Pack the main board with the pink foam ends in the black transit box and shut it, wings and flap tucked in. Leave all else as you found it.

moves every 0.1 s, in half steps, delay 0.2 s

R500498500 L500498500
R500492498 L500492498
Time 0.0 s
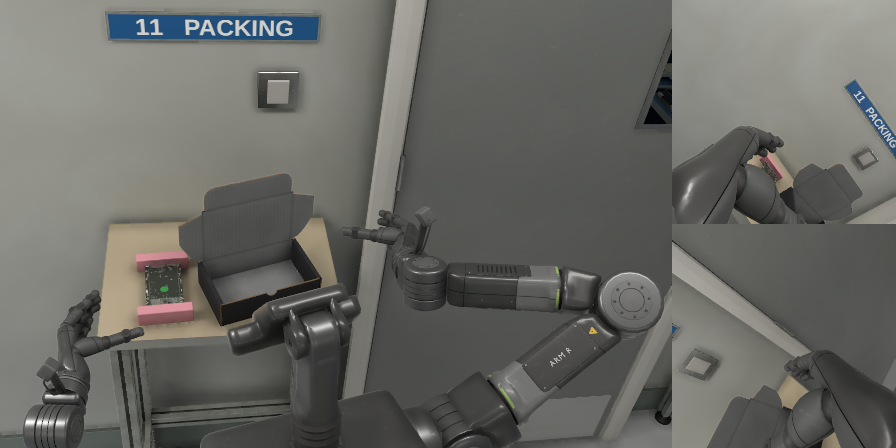C539 R530723522423519561564525573096t515488623i521606624m504606625r487607622l472604602e625703458 L424749482565494576576500435096t515512623i521394624m504394625r487393622l472396602e421816383

R500478496e500474490 L500478496e498480496
R500460494502500500500e497450484 L500460496502500500500e500460490
R502444494e497432482 L500446496e502444490
R502438496e495430482 L500440496e498442498
R500444498500500500500e495434484 L500444498e500444498
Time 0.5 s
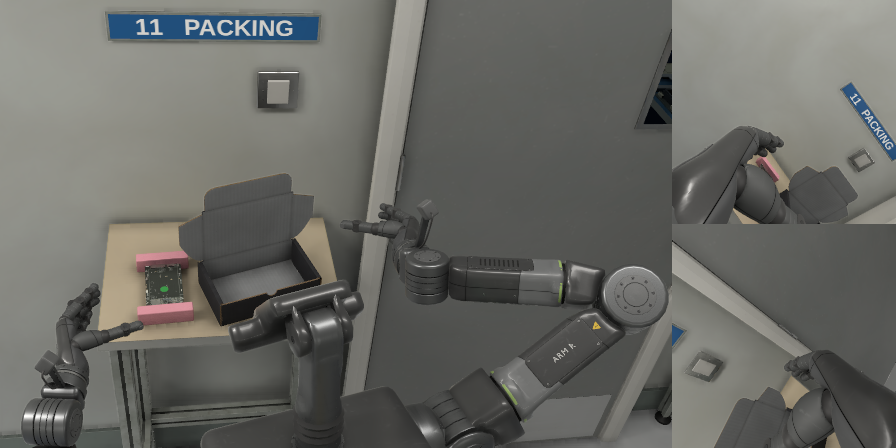C539 R530717522423518561564525573096t515488623i521606624m504606625r487607622l472604602e625696456 L424743481565494576576500435096t515512623i521394624m504394625r487393622l472396602e421810383

R498448500e496438488 L500448500e500446496
R498456502e496442492 L498456502e504450494
R498456502e496444494 L498456502e504450494
R500460502e496444494 L498460502e506452492
R500456502e496446494 L500458502e506450494
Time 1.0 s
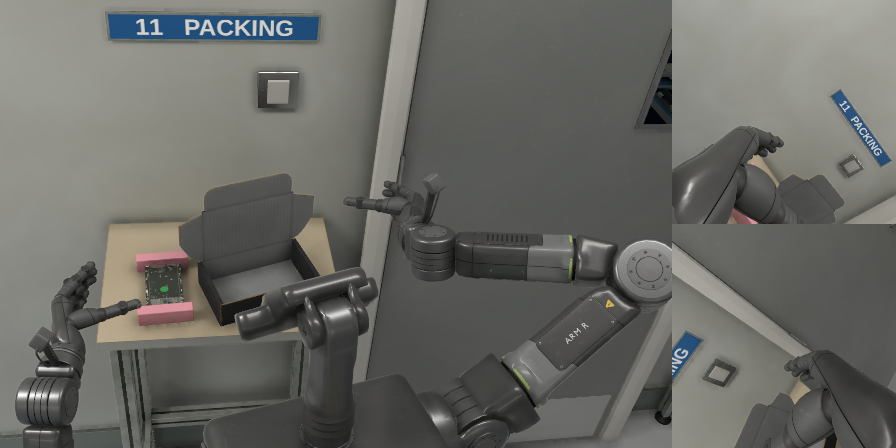C539 R530705521423518561564525573096t515488623i521606624m504606625r487607622l472604602e624683453 L424731481565494576576500435096t515512623i521394624m504394625r487393622l472396602e421800382

R498456502e496446496 L500456502e504450494
R498462502498500500500e496448500 L498462502e506452492
R498476502e496458504 L498476502498500500500e509460486
R498492504 L498492502
hold
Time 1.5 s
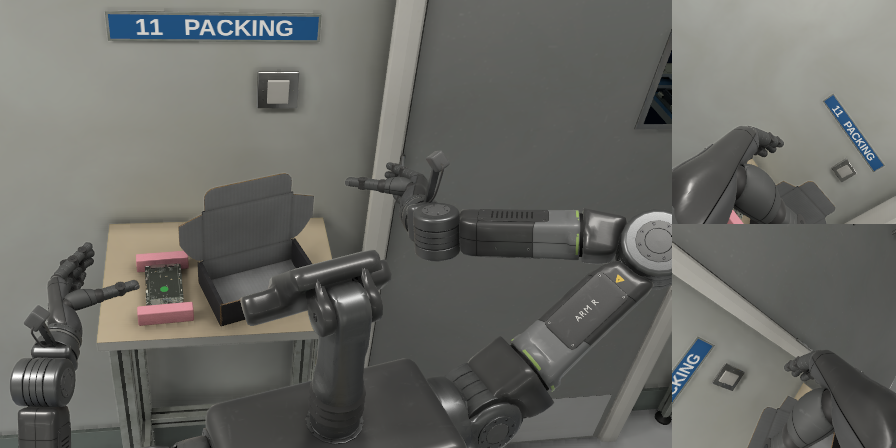C539 R530696522423518561564525573096t515488623i521606624m504606625r487607622l472604602e623670452 L424721481565494576576500435096t515512623i521394624m504394625r487393622l472396602e422788381

hold
hold
hold
hold
hold
R500502500496500502500
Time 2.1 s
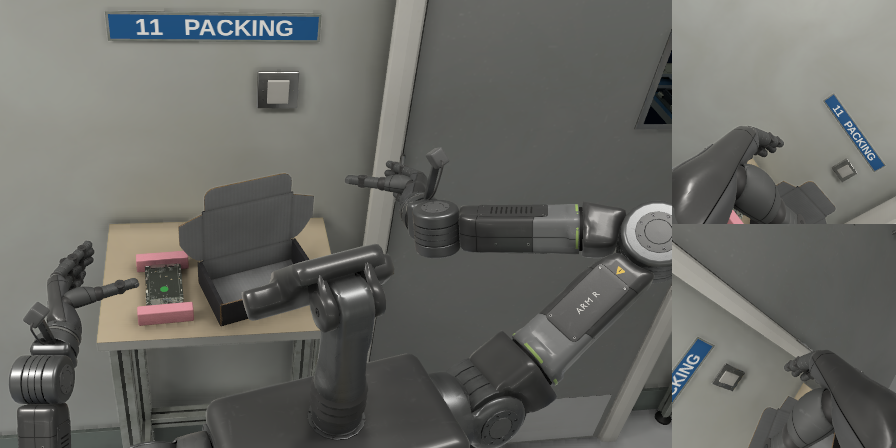C539 R530695522423519561564525573096t515488623i521606624m504606625r487607622l472604602e622668453 L424721482565494576576500435096t515512623i521394624m504394625r487393622l472396602e423785379

R502506500492500504500
R506512498488502508500 L500500500
R508516498484502511500e508504492
R508522496479502515500e510504490
R508524494473502519500e511508488
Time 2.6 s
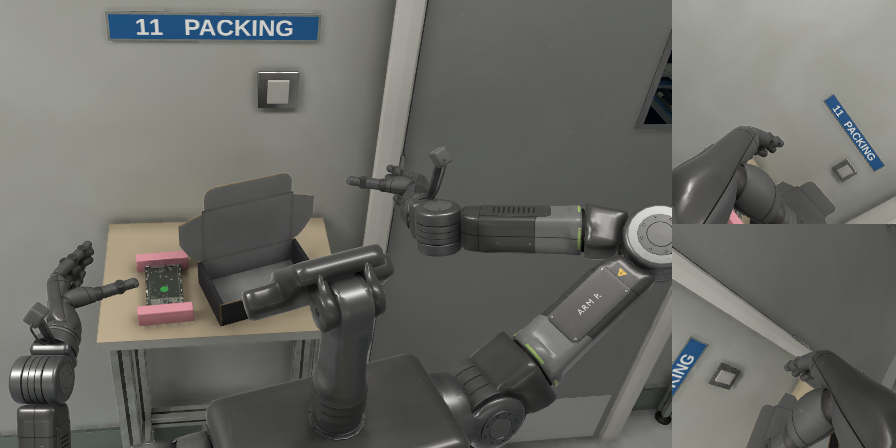C539 R531697522423519560563531571096t515488623i521606624m504606625r487607622l472604602e623668453 L424721481565494576576500435096t515512623i521394624m504394625r487393622l472396602e423785379

R506528490469502523500e516514489
R505530488467502525500e518516489
R503530484463502532500e517516487
R501528482459502536500e519518485
R497526478456504542500e519522487
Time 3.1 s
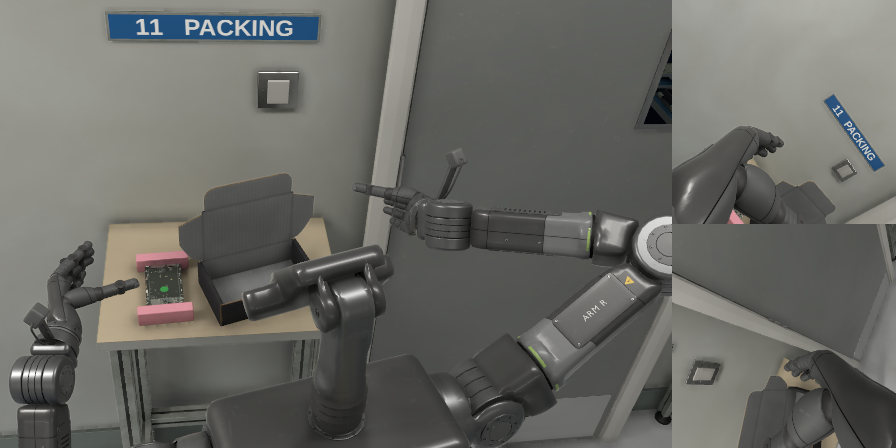C539 R533705519420518557554562557096t515488623i521606624m504606625r487607622l472604602e627672450 L424721481565494576576500435096t515512623i521394624m504394625r487393622l472396602e423785379

R491522474452504546500e521524487
R487514471450504552500e521528487
R483506471448504556500e523532487
R481498471448506560500e524534489
R479488473447506564500e522536489
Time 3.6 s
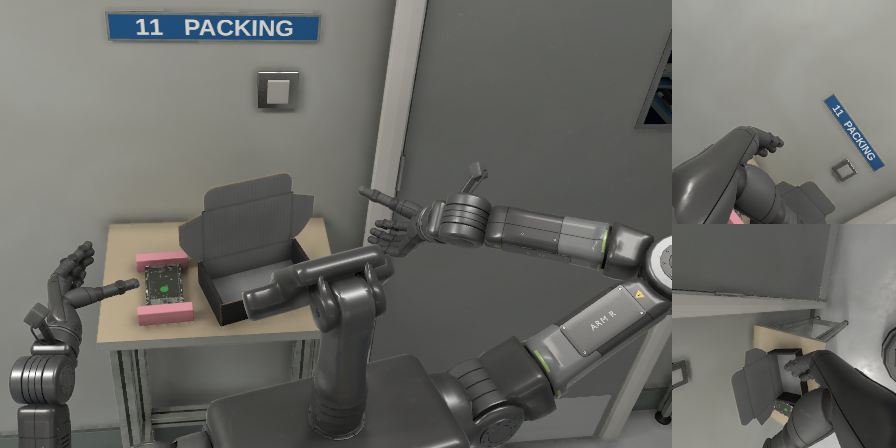C539 R531709514416509554528592528096t515488623i521606624m504606625r487607622l472604602e631676447 L424721481565494576576500435096t515512623i521394624m504394625r487393622l472396602e423785379

R479476475445508570500e522538489
R479464481443510574500e520542491
R484454489443510576500e518544495 L498498500
R488448497441512579500e516546497
R496442504439512581500e514548499
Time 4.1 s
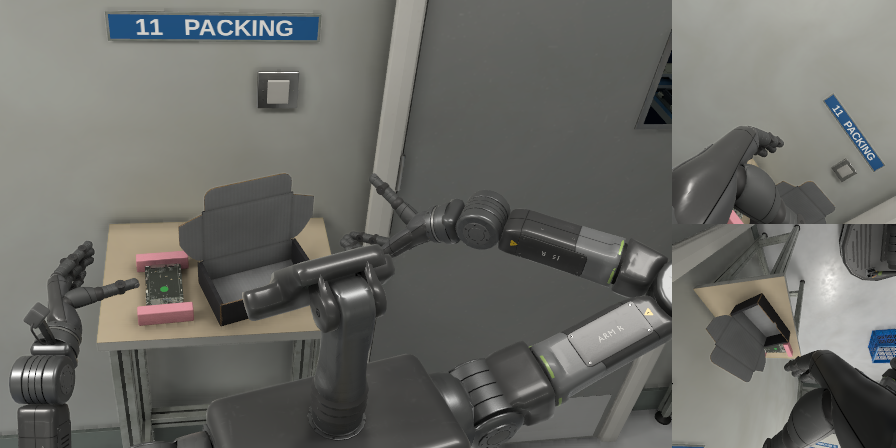C539 R526702508423486562466591478096t515488623i521606624m504606625r487607622l472604602e637687444 L424721481565494576576500435096t515512623i521394624m504394625r487393622l472396602e423785379

R503440514437514581500e512550503
R511440524435514579500e512552505
R519448533433516579500e508552508
R524458539433516577500e506548508
R528470545431518573500
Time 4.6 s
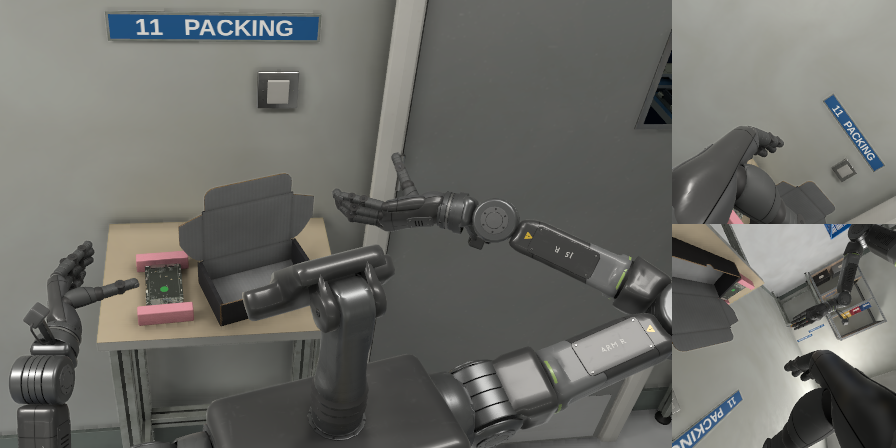C539 R528689511442479579421538452096t515488623i521606624m504606625r487607622l472604602e640696445 L424721481565494576576500435096t515512623i521394624m504394625r487393622l472396602e423785379

R530482549429516569500
R530494551427514567500
R526508551427514563500
R520522547426514557500
R514536541426510551500e491538520 Le500500498
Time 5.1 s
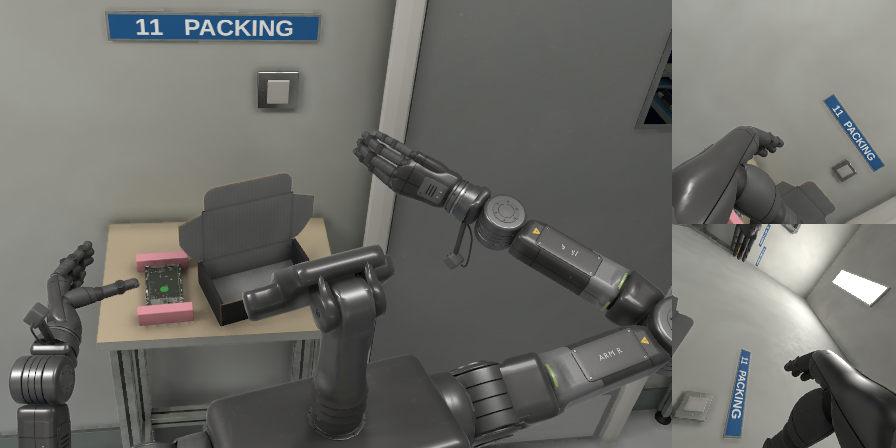C539 R536685523461503592415459465096t515488623i521606624m504606625r487607622l472604602e640706447 L424721481565494576576500435096t515512623i521394624m504394625r487393622l472396602e423785379

R505544534426508545500e491542524
R497554526426504541500e485542527
R489552518427504537500e489526522
R482558509431502533500e487528523
R476558501433498529500e487524523
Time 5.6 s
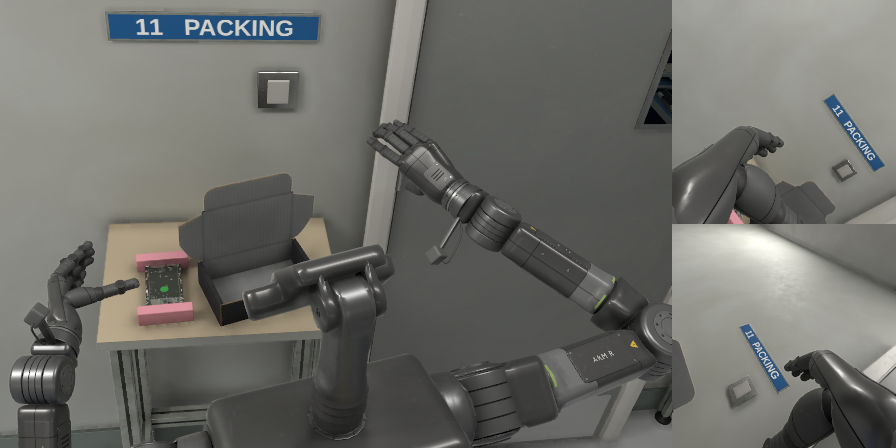C539 R538698532457547578441420516096t515488623i521606624m504606625r487607622l472604602e638716453 L424721481565494576576500435096t515512623i521394624m504394625r487393622l472396602e423785379

R474554491437496523500
R471548485441494518500
R469546479447494516500
R469542477451494514500
R471534475456492510500
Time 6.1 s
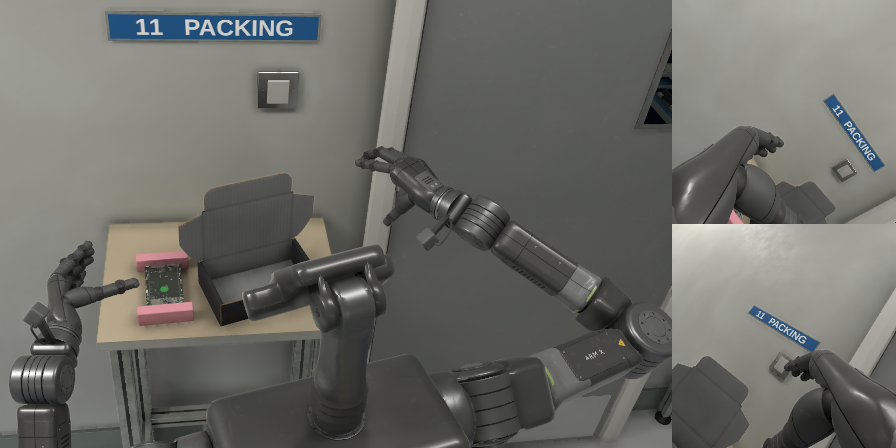C539 R532712529444570545455429555096t515488623i521606624m504606625r487607622l472604602e634722458 L424721481565494576576500435096t515512623i521394624m504394625r487393622l472396602e422785379

R473528475460492508500e491506514
R475522475466492507500e491502512
R479518477472494505500e492502510
R483516479476494503500e494504508
R487512485482496503500
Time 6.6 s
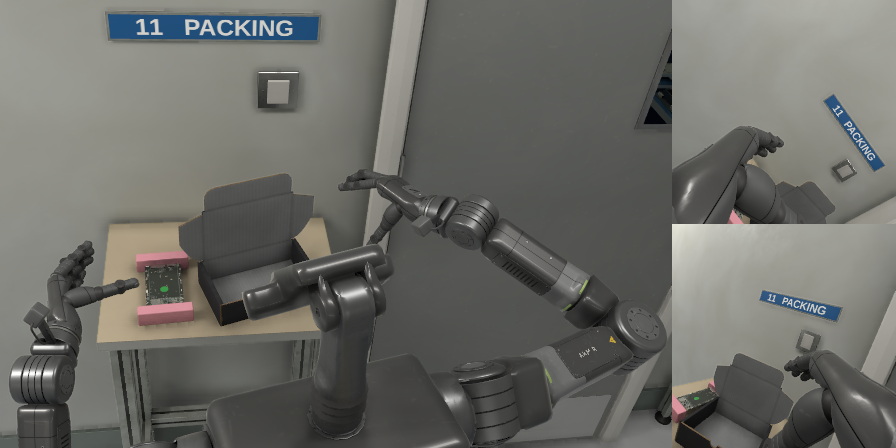C539 R526719522438576520456445571096t515488623i521606624m504606625r487607622l472604602e632723461 L424721481565494576576500435096t515512623i521394624m504394625r487393622l472396602e423785379

R492506488488496502500
R494502494494498500500
hold
hold
hold
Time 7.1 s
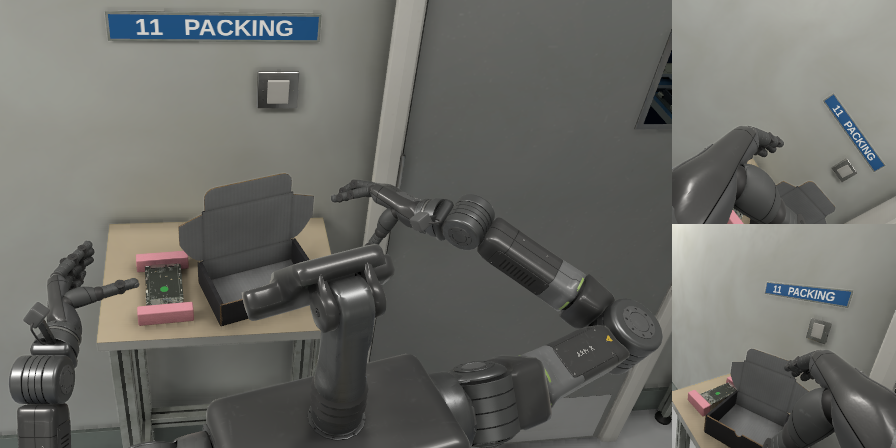C539 R524722519436576509454453576096t515488623i521606624m504606625r487607622l472604602e631724463 L424721481565494576576500435096t515512623i521394624m504394625r487393622l472396602e423785379

hold
hold
R498498498
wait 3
B502499498
B512493491
B525485479
B537477469
B542473465
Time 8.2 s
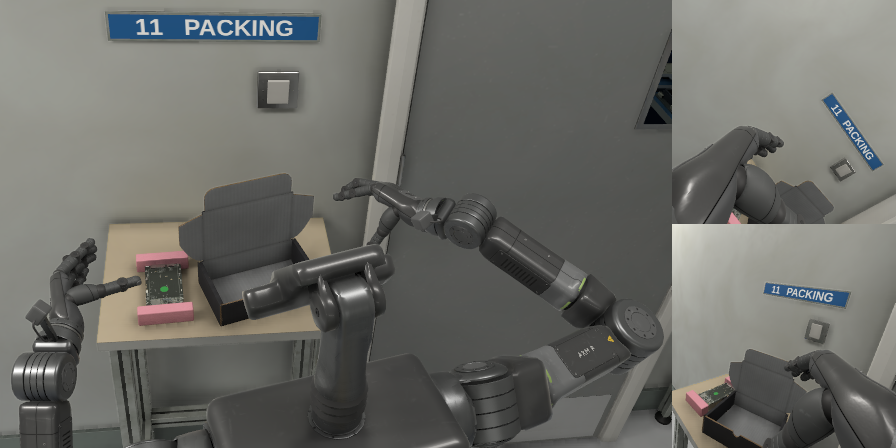C539 R527721521437577511456452576096t515488623i521606624m504606625r487607622l472604602e633725465 L427721487567494574575500433096t515512623i521394624m504394625r487393622l472396602e423785387

B540475468
B530482476
B515491488
hold
hold
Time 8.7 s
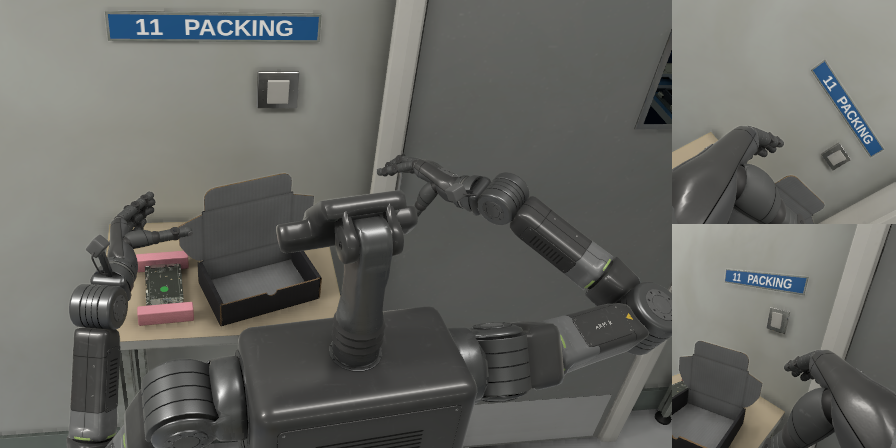C539 R545723544438576516464454581096t515488623i521606624m504606625r487607622l472604602e644724472 L442722519573495568568499426096t515512623i521394624m504394625r487393622l472396602e427785414

hold
hold
R502504512
hold
hold
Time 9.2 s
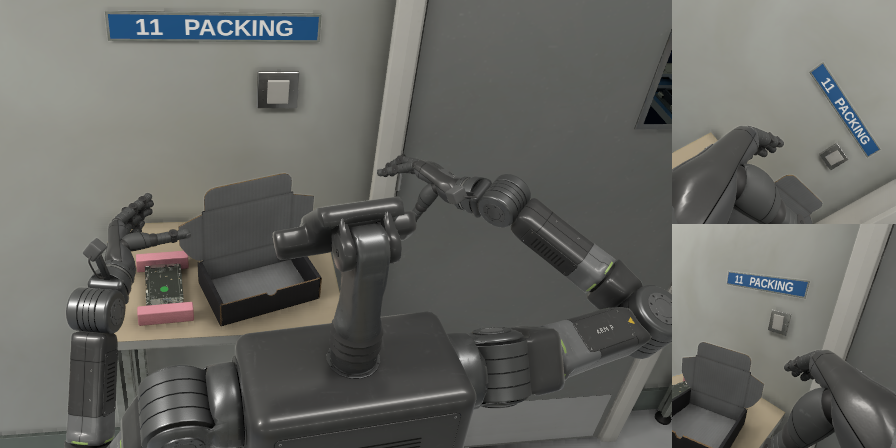C539 R544722541438577517464453581096t515488623i521606624m504606625r487607622l472604602e644724472 L441721516573494568568500427096t515512623i521394624m504394625r487393622l472396602e427785415

hold
hold
hold
L496506502502502502500t500499500i500501500m500502500r500502500l500501501
L492516506502504506500t500496501i500505501m500505500r500505500l500503502
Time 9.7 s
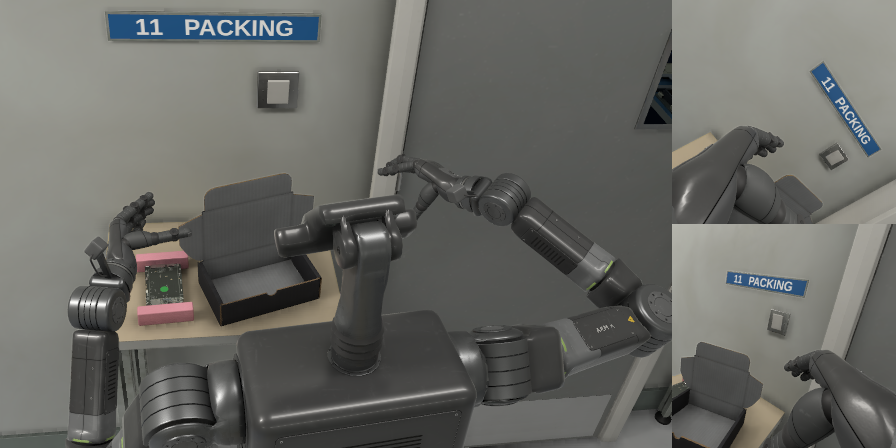C539 R545721541438576517464453581096t515488623i521606624m504606625r487607622l472604602e644724473 L441721516573494568568500427096t515512623i521394624m504394625r487393622l472396602e427785415

L486530511507510514500i500505501r500505500
L481544515509514520500t500494501i500506501m500505500r500505500
L473558519511518526500t500495501i500502500m500501500r500504500l500503502
L469564521513520527500t500487502i500506501m500502500e453470474
L467564523515522531500t500498500i500501500e470480495
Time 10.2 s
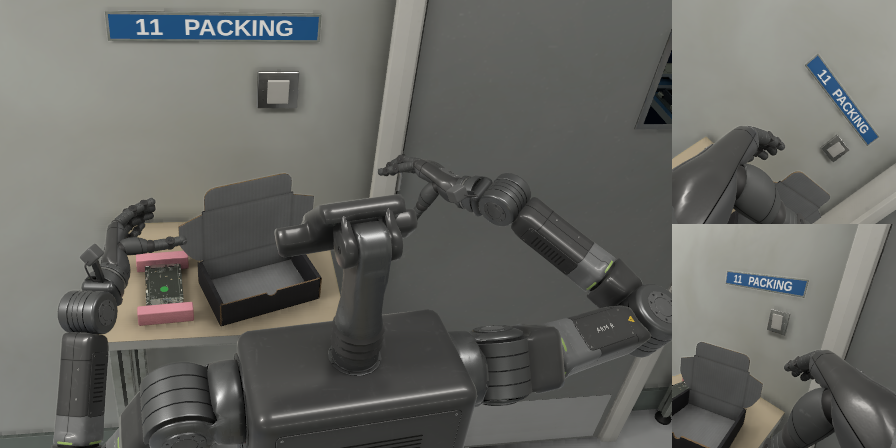C539 R545722541438576517464453581096t515488623i521606624m504606625r487607622l472604602e644724473 L439728518578499562562510422091t515506624i521401626m504400625r488399622l472399604e423783410

L471560523515524531500t500491501i500505501m500504500e495496520
L475554521517524533500t500505499i500498499m500502500e506502538
L479552521517524533500e510504546
L481548519517522533500
L483542519515522533500i500499500
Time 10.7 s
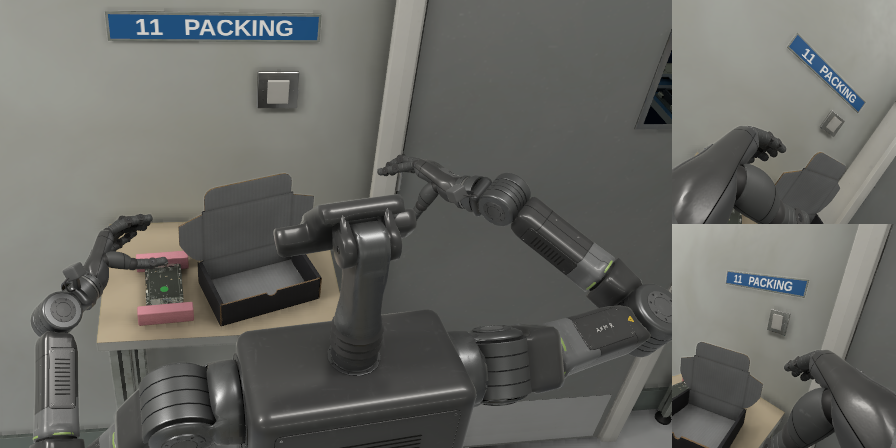C539 R544722541438577517464453581096t515488623i521606624m504606625r487607622l472604602e644724473 L432745523588516545538536414084t515502625i521403625m504403625r488401622l472401605e418779413

L483540519515524533500
L485538517515524533500
L485536517515524533500
L487532517515522533500
L489528516515522533500
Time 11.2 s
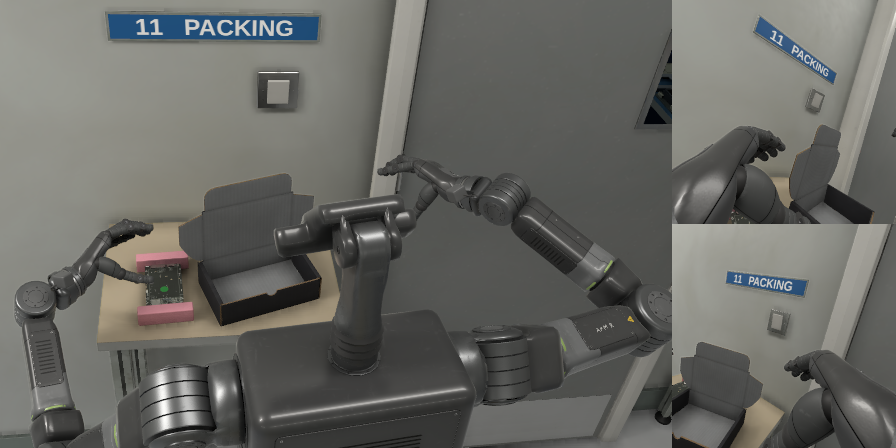C539 R544722541438577517464453581096t515488623i521606624m504606625r487607622l472604602e644724473 L428756527589535531508553416086t515504625i521402625m504403625r488401622l472401605e416776426

L491528514515524533500
L491524512515524533500
L493522512515522533500
L495520512515522531500
L495518512515524531500
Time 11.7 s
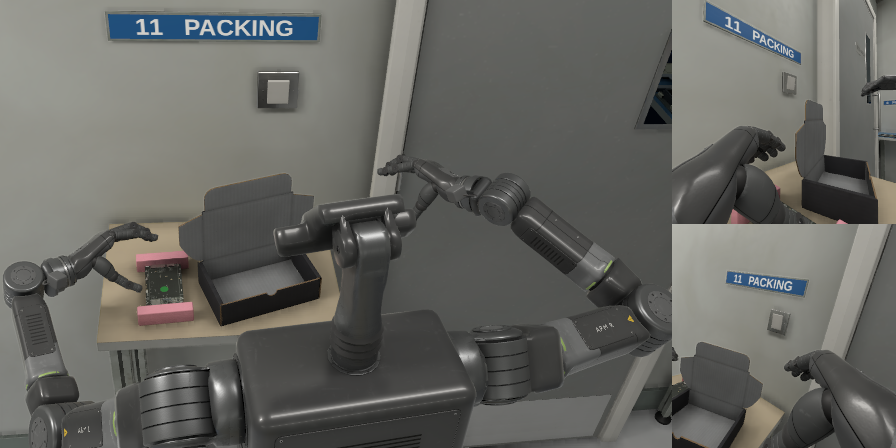C539 R544722541438577517464453581096t515488623i521606624m504606625r487607622l472604602e644724473 L426763530582553521480561424086t515504625i521402625m504403625r488401622l472401605e414770436

L497516512515524533500
L498514512515524533500
L498512510515522533500
L498510510515522533500
L500508508517524533500
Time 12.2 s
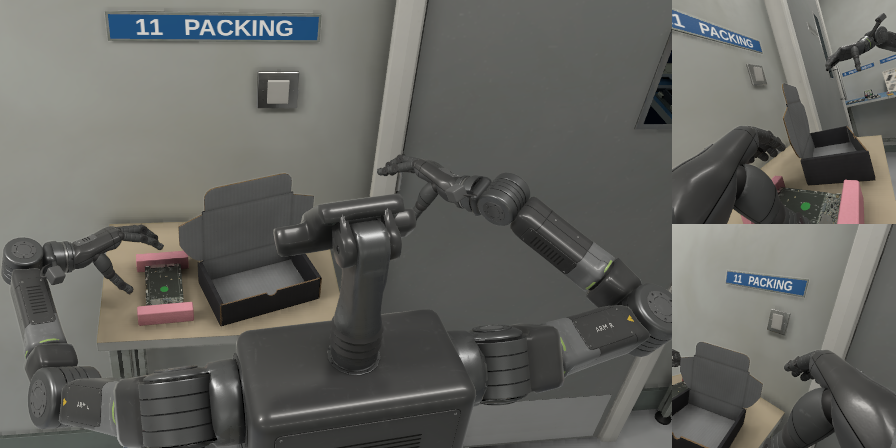C539 R544722541438577517464453581096t515488623i521606624m504606625r487607622l472604602e644724473 L424768533569571514450561438086t515504625i521402625m504403625r488401622l472401605e412761446

L500508508517524531500
L502506506515524531500
L502506506515524533500
L504504506515522533500
L504502506515522531500
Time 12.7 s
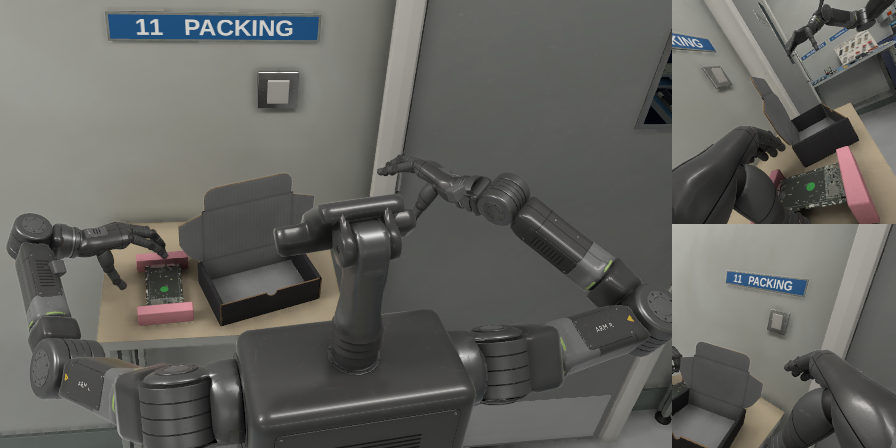C539 R544722541438577517464453581096t515488623i521606624m504606625r487607622l472604602e644724473 L424771535550586512424550459086t515504625i521402625m504403625r488401622l472401605e411753454

L504500506513520527500
L502500504511518524500
L502500500509512516500
L502498500506508510500
hold
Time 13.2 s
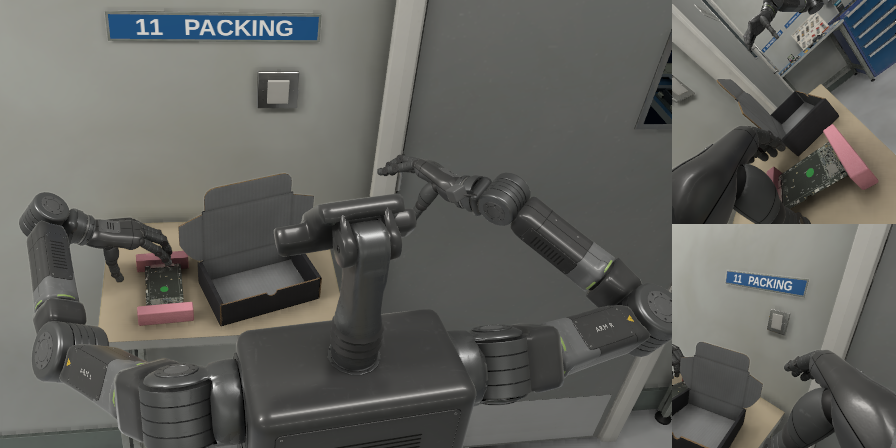C539 R544722541438577517464453581096t515488623i521606624m504606625r487607622l472604602e644724473 L424773537531594515408533478086t515504625i521402625m504403625r488401622l472401605e412748458

hold
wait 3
L500496496
hold
hold
hold
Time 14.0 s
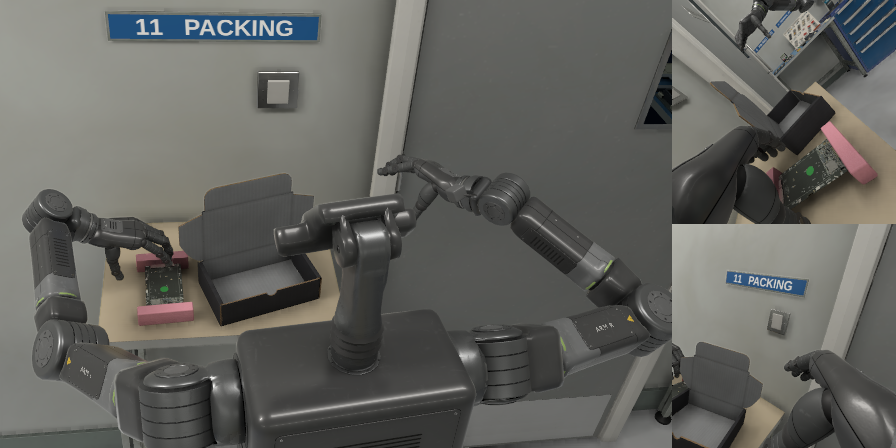C539 R544722541438577517464453581096t515488623i521606624m504606625r487607622l472604602e644724472 L424772537528594516407531480086t515504625i521402625m504403625r488401622l472401605e412748458

L504504498500500502500
L510514500
L518526501500500504500
L522534503498500508500
L524534503498500510500
